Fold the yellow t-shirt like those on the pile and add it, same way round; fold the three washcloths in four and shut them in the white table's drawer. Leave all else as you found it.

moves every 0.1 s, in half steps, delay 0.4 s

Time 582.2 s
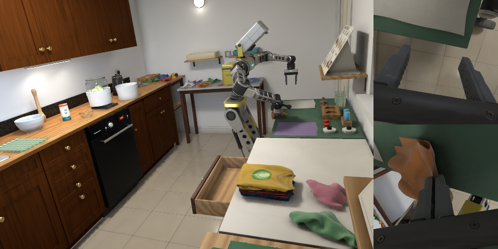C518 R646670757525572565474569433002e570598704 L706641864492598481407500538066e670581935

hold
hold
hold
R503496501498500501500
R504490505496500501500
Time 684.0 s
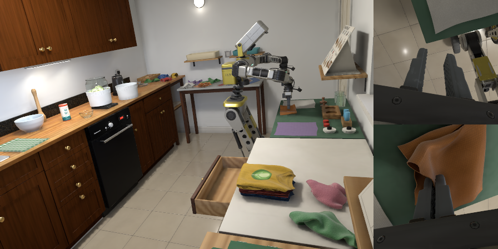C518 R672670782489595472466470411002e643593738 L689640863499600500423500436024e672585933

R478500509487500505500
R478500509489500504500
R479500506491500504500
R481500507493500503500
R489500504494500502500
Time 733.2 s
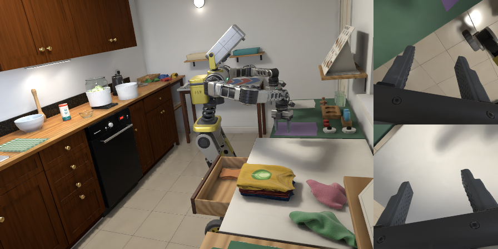C518 R616656637499600500569500428066e563586592 L634643741499600500408500462055e607591806

R532502529500484498500e527504528 L538518468500526498500
R532506529500484498500 L536520471500524498500
R529508528500486500500 L533524474500522498500
R527510526500486500500 L531528474500520498500
R524512523500486500500 L529528477500518498500
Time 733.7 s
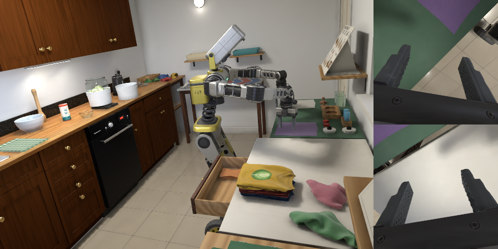C518 R626656647500600500580500440066e573586600 L646647731500600500400500493066e614593795

R522512522500486498500 L525526477500518498500
R519512518500488498500 L524524480500516498500
R518510516500490500500 L521522483500514498500
R516510515500492500500 L519522485500512498500
R513510513500492500500 L518522488500512500500
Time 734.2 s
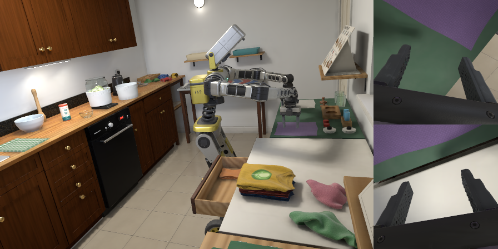C518 R634659654500600500588500452066e580588609 L655654723501600500401501514066e617595785

R513510511500492500500 L516518488500510500500
R511510512500492498500 L514516488500510498500
R511508510500494498500 L512516491500508498500
R508508508500496500500 L510514491500508500500
R505504505 L507508494
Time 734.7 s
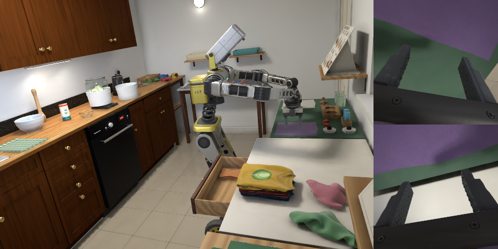C518 R638661658500600500592500460066e584590614 L660659719502600500403502526066e619598778

R502502501500498500500
hold
R500500500
hold
hold
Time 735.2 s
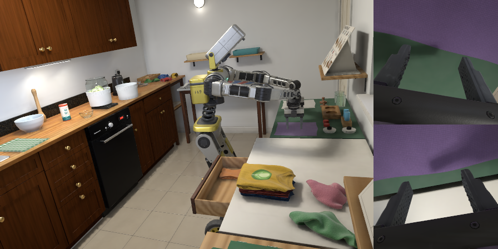C518 R641664661500600500594500465066e586591618 L663664716502600500406502534066e619599774

hold
R500498498
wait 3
R500520500 L500520500
R499540502 L498538499e497510497
R499548502502500500500 L498546499
R499542502 L500540498
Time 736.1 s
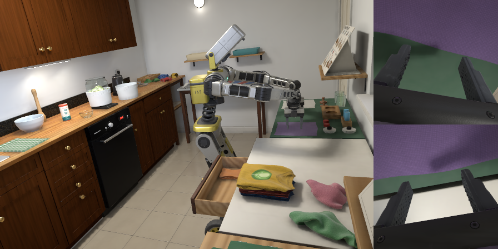C518 R641664661500600500594499466066e586591618 L663664716502600499406502534066e619599774

R500526502 L498526499
R500508502
L500502500
hold
hold
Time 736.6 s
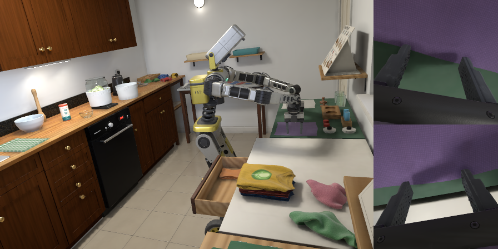C518 R641673661501600500594500466066e585596619 L663672716502600499406502534066e619602772

R500504500 L500502500
R500508500 L500504500
R500510500 L500508500
R500508500 L500508500
R500510500500502500497 L500508500
R500510500500502500490
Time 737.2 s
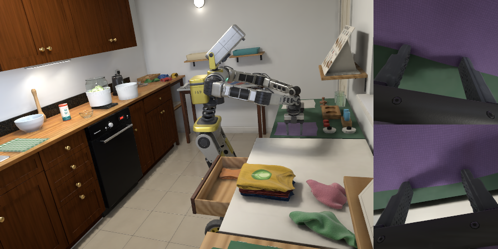C518 R641674661501600500594499466066e585597620 L663674716502600499406502534066e619603772

hold
R501510498498500499509
hold
R498510500500500500500
R498510500
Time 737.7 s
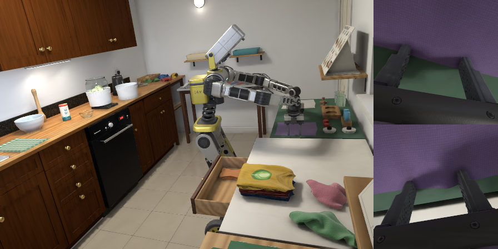C518 R641675661500600501594500465057e585598620 L663674716502600499406502534066e618604771

hold
hold
R500510500500500500495 L502508500498500499494
R502508500 L506508499
R505508497498500499493 L510508498500500498494
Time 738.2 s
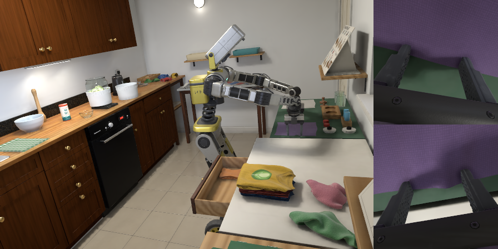C518 R641675661501600501594499465066e585598620 L663674716501600500406501534066e618604771

R507508496 L512508497
R509508496500500500494 L512506497499500496493
R511508495 L512506497
R511508495500500498494 L512506497500500498494
R511508495 L514508497
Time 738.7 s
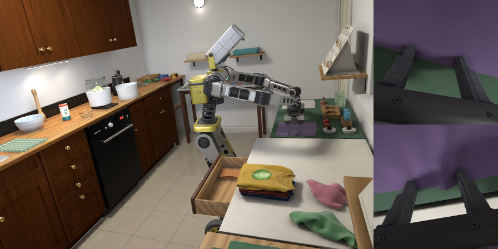C518 R641675661501600500594500465055e586598620 L663675716501600499406501534055e618604771

R511508495498500499494 L514506497500500498494
R511508493 L512506497
R511508493500500498494 L512508497499500496493
R511508493 L512508497
R511508495500500500494 L512508497498498499494
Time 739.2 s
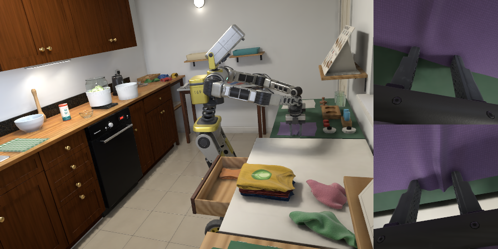C518 R643675661501600501594500465042e586598621 L664675715501600500406501535043e619604769

R511508495 L514508497
R511508495498500499494 L512508497500500498493
R511510493 L512508497
R509510494500500498494 L512508497500500498494
R511510493 L514508497
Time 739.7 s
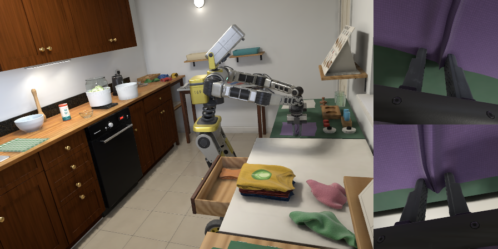C518 R645675660500600501594500465025e587598623 L666675714501600499406501534025e619604767

R511510493500500500493 L514506497500500498493
R513510493498500500493 L513508495500500498493
R511510493 L512508497500500498495
hold
L506506499
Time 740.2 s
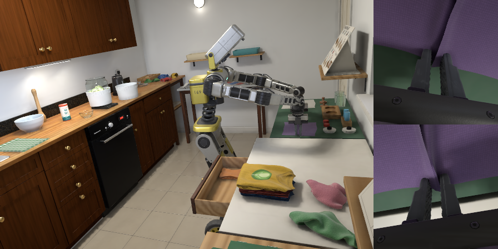C518 R646675659501600501594499466013e587598624 L668675714501600499406501534013e619604765

hold
R505508497
hold
hold
hold
hold
